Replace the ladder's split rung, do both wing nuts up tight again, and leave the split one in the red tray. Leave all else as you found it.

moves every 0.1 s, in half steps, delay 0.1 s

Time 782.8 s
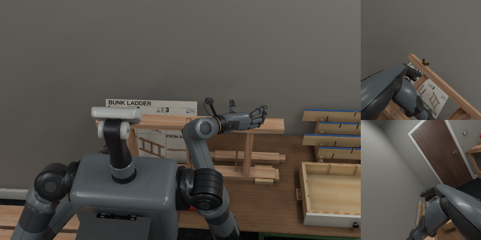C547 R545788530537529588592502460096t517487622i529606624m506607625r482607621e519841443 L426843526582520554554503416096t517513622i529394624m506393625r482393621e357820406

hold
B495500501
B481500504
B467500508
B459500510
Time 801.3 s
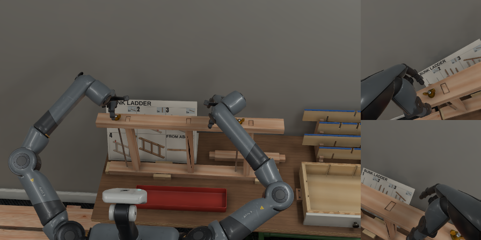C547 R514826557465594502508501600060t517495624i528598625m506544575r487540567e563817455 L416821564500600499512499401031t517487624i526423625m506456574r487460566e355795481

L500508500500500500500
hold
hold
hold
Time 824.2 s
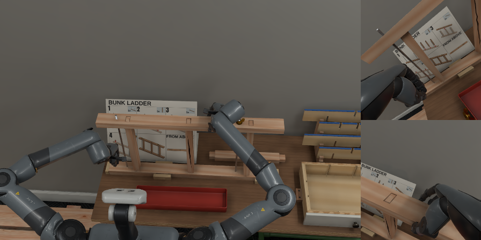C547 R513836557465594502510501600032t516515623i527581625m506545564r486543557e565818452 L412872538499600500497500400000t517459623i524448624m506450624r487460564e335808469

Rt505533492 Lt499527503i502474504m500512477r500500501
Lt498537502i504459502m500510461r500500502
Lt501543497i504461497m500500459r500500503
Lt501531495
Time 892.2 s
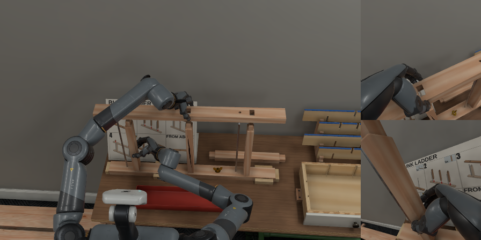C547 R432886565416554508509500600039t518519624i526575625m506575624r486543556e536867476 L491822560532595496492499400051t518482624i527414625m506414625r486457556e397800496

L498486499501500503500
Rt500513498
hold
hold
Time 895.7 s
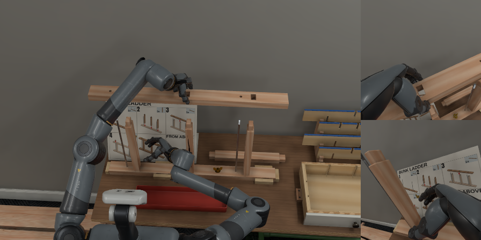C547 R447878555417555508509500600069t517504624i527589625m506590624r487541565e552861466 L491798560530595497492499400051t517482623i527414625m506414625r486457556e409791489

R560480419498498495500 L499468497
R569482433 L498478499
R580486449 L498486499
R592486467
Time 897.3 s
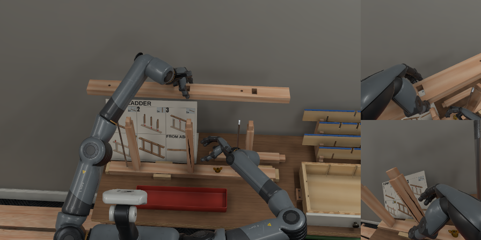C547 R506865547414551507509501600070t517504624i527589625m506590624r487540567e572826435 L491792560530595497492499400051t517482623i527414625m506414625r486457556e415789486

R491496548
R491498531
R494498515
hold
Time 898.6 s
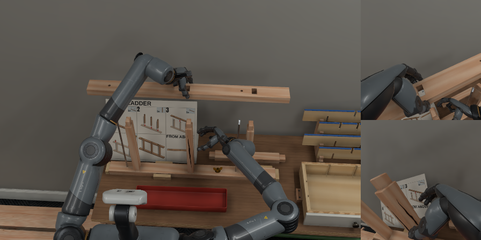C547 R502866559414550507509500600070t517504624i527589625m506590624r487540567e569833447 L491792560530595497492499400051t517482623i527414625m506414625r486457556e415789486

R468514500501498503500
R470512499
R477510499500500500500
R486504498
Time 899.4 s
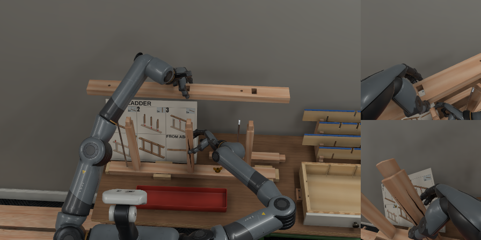C547 R493871560413549507508500600070t517504624i527589625m506590624r487540567e568833450 L491792560530595497492499400051t517482623i527414625m506414625r486457556e415789486

Rt500504500i500496500m500495500
hold
Rt500504500m500495500
Rt500504500i500496500m500495500
Rm500495500
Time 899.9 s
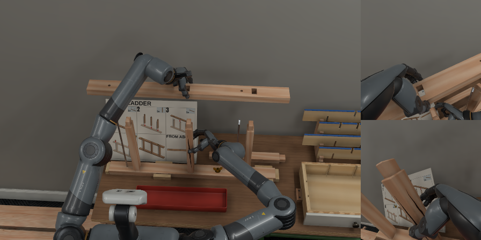C547 R493871560413549507508500600062t517507624i527586625m506585624r487540567e568833450 L491792560530595497492499400051t517482623i527414625m506414625r486457556e415789486

Rt500504500i500496500m500495500
Rt500504500i500496500m500495500
Rt500504500i500496500m500495500
Rt500504500i500495500m500495500
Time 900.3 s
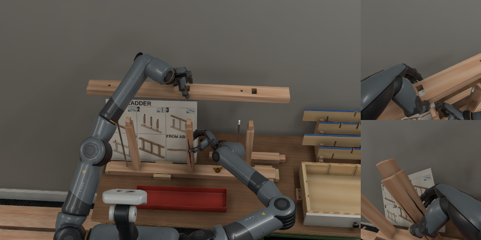C547 R493871560413549507508500600052t517511624i527581625m506579624r487540567e568833450 L491792560530595497492499400051t517482623i527414625m506414625r486457556e415789486

Rt500504500i500495500m500495500
Rt500504500i499494500m500495500
Rt500504500i499494500m500499500
Rt500499500i499494500m500501500
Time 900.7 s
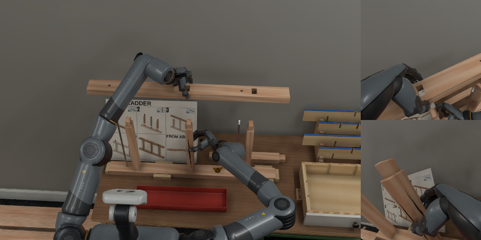C547 R493871560413549507508500600043t517515624i526575625m506574625r487540567e568833450 L491792560530595497492499400051t517482623i527414625m506414625r486457556e415789486

Rt500502499i500498499m500498499
Rt501516497i499493498m500492498r500500498
Rt502529494i499488497m500487496r500500497
Rt503534491i499484496m500484495
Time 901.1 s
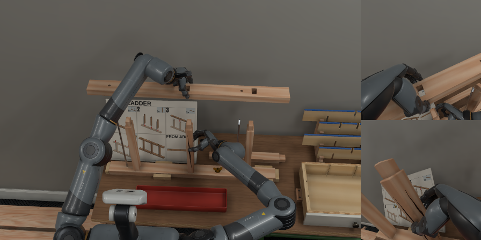C547 R493871560413549507508500600039t517516623i526572624m506572624r487540565e568833450 L491792560530595497492499400051t517482623i527414625m506414625r486457556e415789486

Rr500500497
Rt503533491i499482496m500483495r500500497
Rr500500497
Rm500483494r500500497
hold
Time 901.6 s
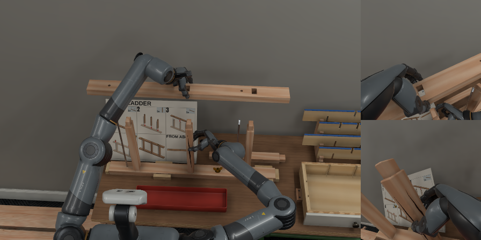C547 R493871560413549507508500600038t517517624i526572625m506572625r487540561e568833450 L491792560530595497492499400051t517482623i527414625m506414625r486457556e415789486

Rr500501497
R499494497
R499490497
R500480500r500501499
R500468500
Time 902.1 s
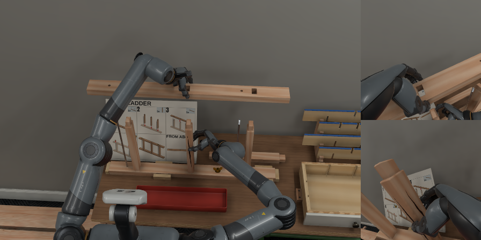C547 R493870559413549507508501600038t516517624i526571625m506572625r487541557e568833450 L491792560530595497492499400051t517482623i527414625m506414625r486457556e415789486

R501458498
R500452494
R500452480500498494500
R501454461500496485500
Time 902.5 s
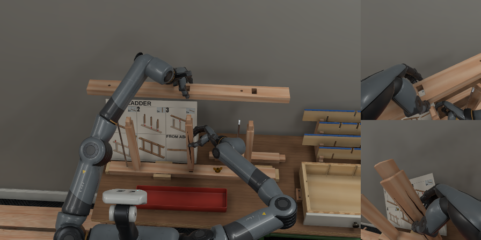C547 R493862559413550507508501600038t516517624i526571625m506572625r487542557e568830449 L491792560530595497492499400051t517482623i527414625m506414625r486457556e415789486

R500458442499496476500
R499466430498494469500 Li500516498m499517496
R493478439497496466500t505534490i499484495r500501499
R486492455496500464500
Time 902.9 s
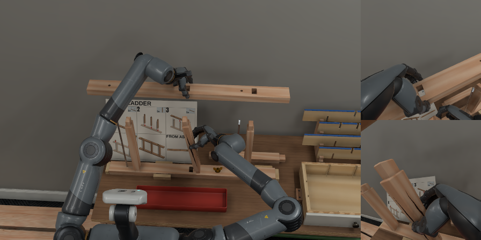C547 R494855548423564504505500600038t516517624i526571625m506572625r487542557e570821440 L491792560530595497492499400051t517482623i527414625m506414624r486457556e415789486

R478504474496502464500
R473512487495504465500
R472514490495506465500
R472514489496508464500e485496541
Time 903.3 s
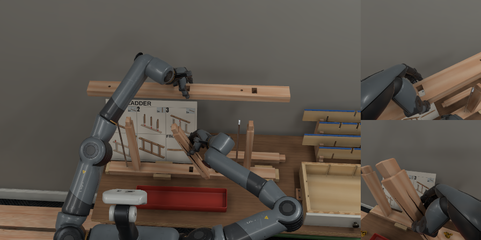C547 R491856541443582503507502600038t516517624i526572624m506572625r486543556e569818441 L491792560530595497492499400051t517482623i527414624m506414624r486457556e415789486

R474514489496508464500
R472514490496508464500
R472516490495508465500
R472516490495506465500
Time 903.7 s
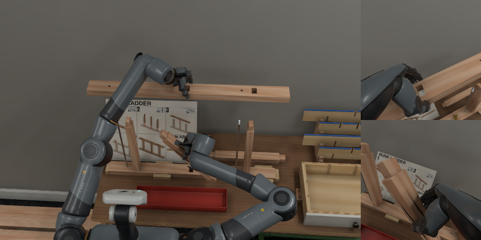C547 R486860539468595503514502599038t517517624i526572624m506572625r486543556e565818451 L491792560530595497492499400051t517482623i527414624m506414624r486457556e415790486

R474522489496506464500
R473526487496504464500
R475544481495500465500
R478564474495496465500e463508547
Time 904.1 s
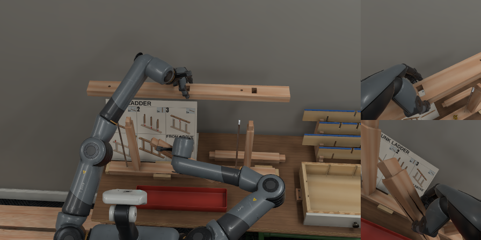C547 R482865537494600500519501598038t517517624i526572624m506572625r486543556e558819464 L491792560530595497492499400051t517482623i527414624m506414624r486457556e415790486

R478578469495494465500
R479584467496492464500
R478586465495490465500
R473582465495490465500
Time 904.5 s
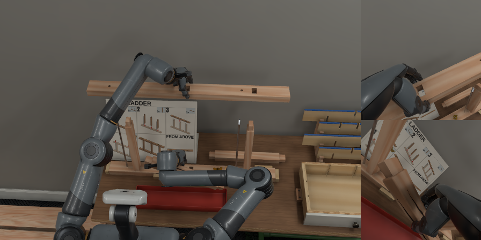C547 R478882531521598497515500599038t517518624i526572624m506572625r486543556e549823474 L491792560530595497492499400051t517482623i527414624m506414624r486457556e415790486

R466572467495490465500e433524552
R461564469497492466500
R465546475498494473500
R475532481499494482500
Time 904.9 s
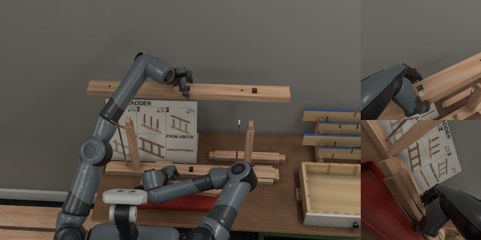C547 R473898525545589497508500600038t517518624i526572624m506572625r486543556e536829485 L491792560530595497492499400051t517482623i527414624m506414624r486457556e415789486

R487516490499496491500
hold
hold
hold
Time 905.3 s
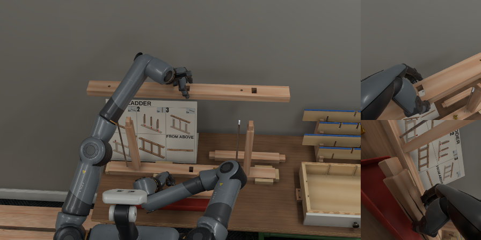C547 R470903522553585497505500600038t517518624i526572624m506572625r486543556e529832488 L491792560530595497492499400051t517482623i527414624m506414624r486457556e415789486

hold
R499500497
R501502498 Li500516499m499517497
R500506500499502497500
R500508500
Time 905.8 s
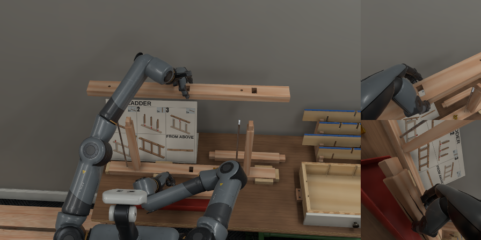C547 R470903522553585497505500600038t517518624i526572624m506572625r486543556e529832488 L491792560530595497492499400051t517482623i527414624m506414624r486457556e415789486

R501508498
R501508498501500498500
R501508498
R499510497
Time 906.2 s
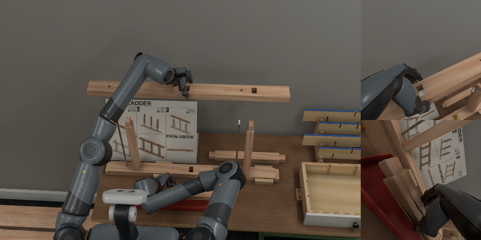C547 R470905522554584496506500600038t517518624i526572624m506572625r486543556e528834488 L491792560530595497492499400051t517482623i527414624m506414625r486457556e415789486

R498510499501500498500
R500508500
R501508498
R501508498
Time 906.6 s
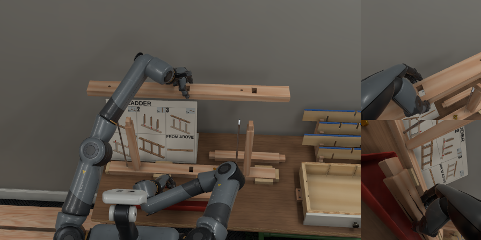C547 R470908522555584497506500600038t517518624i526572624m506572625r486543556e527835489 L491792560530595497492499400051t517482623i527414624m506414625r486457556e415789486

R499508497
R499508497
R498508499
R498508499e495498502
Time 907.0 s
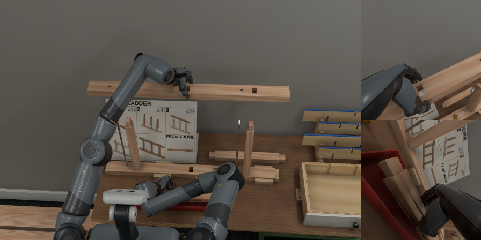C547 R470910522554584496506500600038t517518624i526572624m506572625r486543556e527836489 L491792560530595497492499400051t517482623i527414624m506414625r486457556e415789486

R499508497
R501508498
R501508498
R498508499
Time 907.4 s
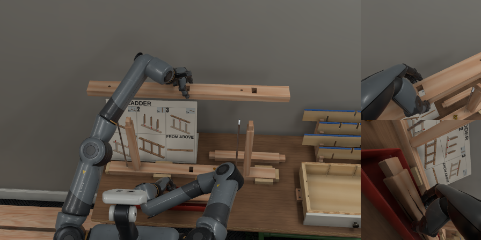C547 R470912522554584496506500600038t517518624i526572624m506572625r486543556e526837489 L491792560530595497492499400051t517482623i527414624m506414625r486457556e415789486

R498508499
R501508498
R501508498
R499510497
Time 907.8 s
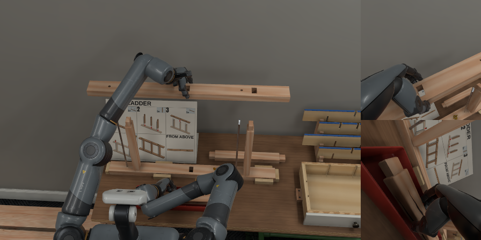C547 R470914522554584497506500600038t517518624i526572624m506572625r486543556e526838489 L491792560530595497492499400051t517482623i527414624m506414625r486457556e415789486

R498508499
R498506499
R499498497
hold
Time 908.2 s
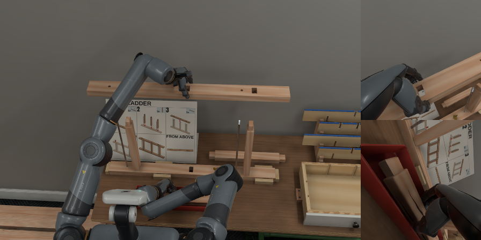C547 R470916522554584497507499600038t517517624i526572624m506571625r486543556e526839489 L491792560530595497492499400051t517482623i527414624m506414625r486457556e415789486

hold
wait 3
R500498500t502522495i499489498m500489496
Rt500505499i500497499m500497499 Li500516499m499517496
Rt500499500i500501500m500501500 Li500516499m499517496
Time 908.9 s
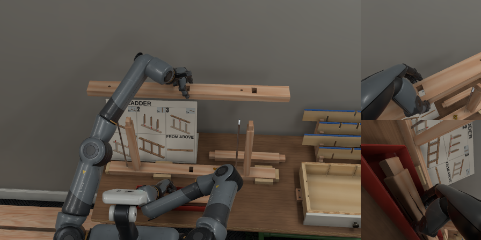C547 R470916522554584497506500600038t518517624i526572625m506571625r486543556e526839489 L491792560530595497492499400051t517482623i527414624m506414625r486457556e415789486

Rt500499500i500501500m500502500 Li500516499m499517496
Rt500498500i500502500m500503500 Li500516499m499517497
Rt500497500i500502500m500504500 Li500516499m499517497
Rt499494499i501506500m500508500r500499503 Li500516499m499517497
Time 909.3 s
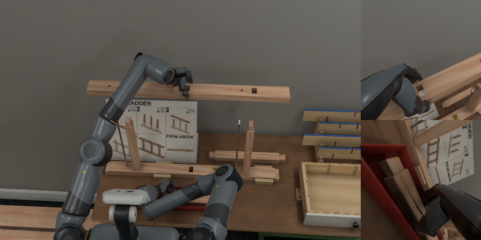C547 R470916522555584497506500600040t518516624i526575624m506572625r486543556e526839489 L491792560530595497492499400051t517482623i527414625m506414625r486457556e415789486

Rt499495499i500505500m500510499r500499505 Li500516499m499517496
Ri500503500m500511499r500499505 Li500516499m499517496
Rt498494499m500511500r500499505 Li500516499m499517497
Rt497493499i500502500m500512500r500499505 Li500516499m499517497
Rm500512501r500499505 Li500516499m499517497
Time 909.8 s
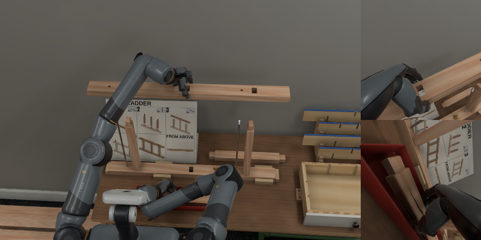C547 R470916522555584497507499600041t519518624i526578624m506574623r487541562e526839489 L491792560530595497492499400051t517482623i527414625m506414624r486457556e415789486

Rt497491499m500513501 Li500516499m499517496
Rm500513501 Li500516499m499517496
Rt499490500m500513501 Li500516499m499517497
Rt500490500m500514501 Li500516499m499517497
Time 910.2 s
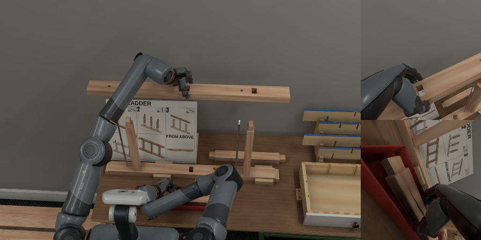C547 R470915522555584497507499600043t515518623i526579624m506575624r487540566e526839489 L491792560530595497492499400051t517482623i527414625m506414624r486457556e415789486

Li500516499m499517497
Rt501490500 Li500516499m499517496
Rt502490501i500499500m500514502 Li500516499m499517496
Li500516498m499517496
Rt503491501 Li500516499m499517497
R500500500500500500500 Li500516499m499517497
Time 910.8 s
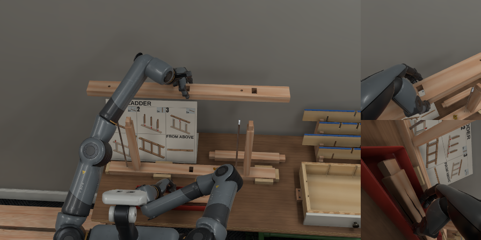C547 R470915522555584497507499600047t515515623i526579624m506578625r487540567e526839489 L491792560530595497492499400051t517482623i527414624m506414624r486457556e415789486

Rt504491500 Li500516499m499517496
R500504500t503492500 Li500516499m499517496
Rm500507501 Li500516499m499517496
Rt503493500 Li500516499m499517497
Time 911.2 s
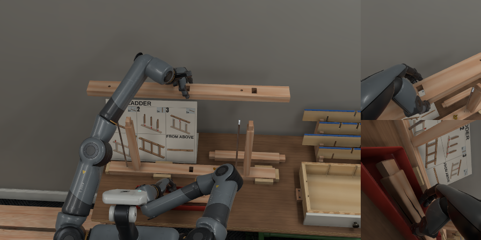C547 R470914522555584497507499600051t516513624i526578624m506583625r487540567e526838489 L491792560530595497492499400051t517482623i527414625m506414624r486457556e415790486

R500500500500500500500t503494500m500506501 Li500516499m499517497
Rm500505500 Li500516499m499517497
Rm500504500 Li500516499m499517496
Rt501496500m500503500 Li500516499m499517496
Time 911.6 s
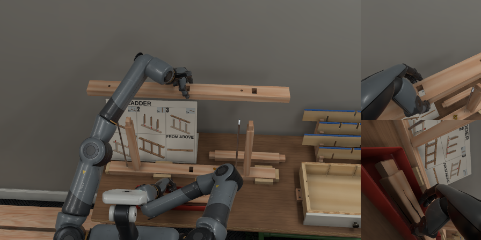C547 R470914523555584498507498600052t518512624i526578624m506583625r487540567e526838489 L491792560530595497492499400051t517482623i527414625m506414625r486457556e415789486

R500500500500500500500t501497500i500501500m500502500 Li500516499m499517496
Rt500497500m500501500 Li500516499m499517497
Rt500498500 Li500516499m499517497
R499500497t500499500m500500501 Li500516499m499517497
Rt499497500i500504500m500502500 Li500516499m499517496
Rm500501500 Li500516499m499517496
Ri500505500 Li500516498m499517496
Li500516499m499517497
Ri500505500m500500499 Li500516499m499517497
Rt499497499m500499499 Li500516499m499517496
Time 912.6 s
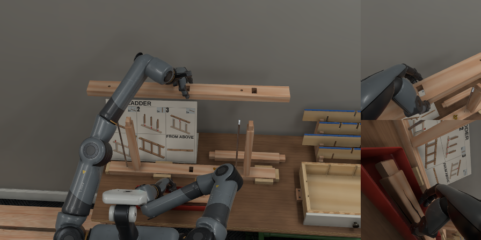C547 R470914523555584498507498600052t518512624i526579624m506583625r487540567e526838489 L491792560530595497492499400051t517482623i527414625m506414625r486457556e415789486

Ri501506500 Li500516499m499517496
Rt499500500i500502500m500498500 Li500516499m499517496
Rt499504500i500498500 Li500516499m499517497
Rt500512499i500494499m500495499r500500498 Li500516499m499517497
Rt501519497i499490499m500492498r500500497 Li500516499m499517497
Rt500497500i500502500m500499500r500500501 Li500516499m499517496
Rt500493501m500502501r500500502 Li500516499m499517496
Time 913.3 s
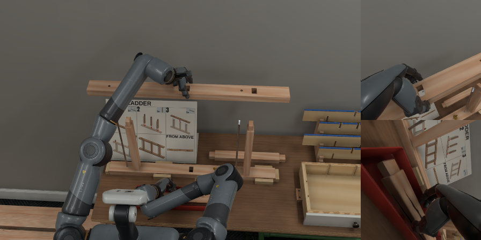C547 R470914523555584498507498600040t517520623i526577624m506577623r487540565e526838489 L491792560530595497492499400051t517482623i527414625m506414625r486457556e415789486

Rt500492501i500503501 Li500516499m499517496
Rt500496501 Li500516499m499517497
Rt500499500 Li500516499m499517497
Rt500501500i500501500 Li500516499m499517497
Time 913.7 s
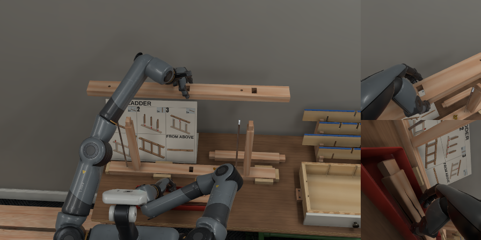C547 R470914523555584498507498600050t517513624i527580625m506579624r487540567e526838489 L491792560530595497492499400051t517482623i527414625m506414624r486457556e415789486

Li500516499m499517496
R501494498 Li500516499m499517496
R501488498i500500499 Li500516499m499517496
R498476499 Li500516499m499517497
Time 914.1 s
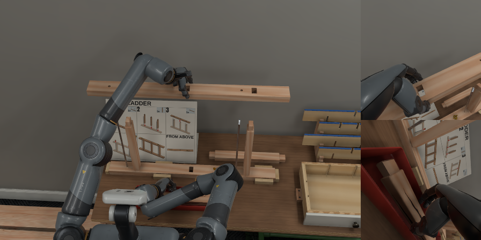C547 R470913522555584498507498600049t517514624i527580625m506579624r487540567e526838489 L491792560530595497492499400051t517482623i527414625m506414624r486457556e415789486

R500464500i500499500 Li500516499m499517497
R502452501 Li500516498m499517496
R504442502 Li500516499m499517496
R521442507 Li500516499m499517496
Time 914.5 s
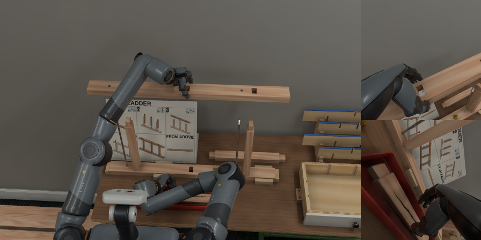C547 R470905523555584498507498600049t517514624i526579625m506579624r487540567e528835489 L491792560530595497492499400051t517482623i527414624m506414624r486457556e415789486

R543446516499502502500e546458478 Li500516499m499517496
R567454526498502504500 Li500516499m499517497
R586462533498500506500 Li500516499m499517497
R592466538498500506500 Li500516499m499517496
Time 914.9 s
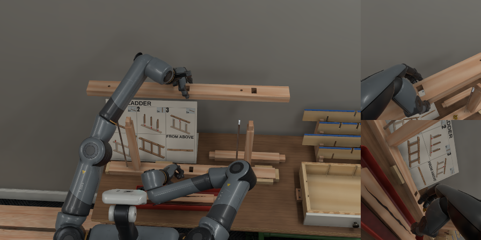C547 R481894527553585497507499600049t517514624i526579625m506579624r487540567e537827484 L491792560530595497492499400051t517482623i527414625m506414624r486457556e415789486

R593468541500502504500 Li500516499m499517496
R583474550501502503500e547478455 Li500516499m499517496
R571478564499500502500e527482470 Li500516499m499517497
R558482578e508492490 Li500516499m499517497
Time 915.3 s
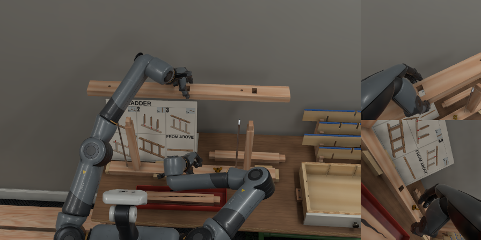C547 R500888538550587496508500600049t517514624i526579625m506579624r487540567e551822473 L491792560530595497492499400051t517482623i527414625m506414624r486457556e415790486

R548488589e492500508 Li500516499m499517496
R544494592e484506517 Li500516499m499517496
R548498589e484510517 Li500516499m499517496
R556510575502500496500e488514514 Li500516499m499517497
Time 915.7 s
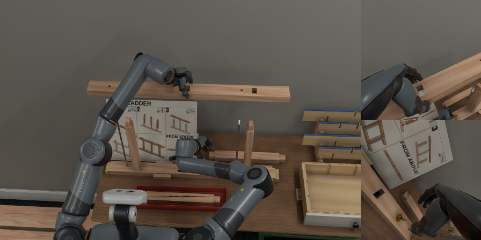C547 R511886557549587495508501600049t517514624i526579625m506579624r487540567e550822473 L491792560530595497492499400051t517482623i527414625m506414624r486457556e415789486

R566526560502500494500e491518511 Li500516499m499517497
R575538548502500494500 Li500516499m499517497
R580544542501500492500 Li500516499m499517496
R577548534 Li500516499m499517496
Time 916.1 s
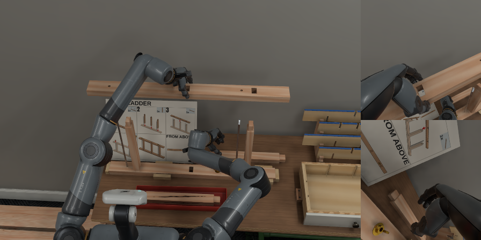C547 R526892571552585495509501600049t517514624i526579625m506579624r487540567e548825476 L491792560530595497492499400051t517482623i527414625m506414625r486457556e415790486

R569548531502498494500 Li500516499m499517496
R561546525502498496500 Li500516498m499517496
R551544519 Li500516499m499517497
R538534512e498516504 Li500516499m499517496
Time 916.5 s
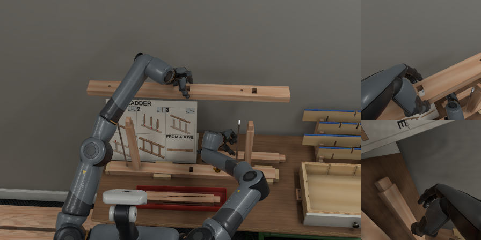C547 R541902578555583495508501600049t517514624i526579625m506579624r487540567e548832477 L491792560530595497492499400051t517482623i527414624m506414624r486457556e415790486

R527522509e496506505 Li500516499m499517496
R513512505e497506503 Li500516499m499517496
R503504499 Li500516499m499517497
Li500516499m499517497
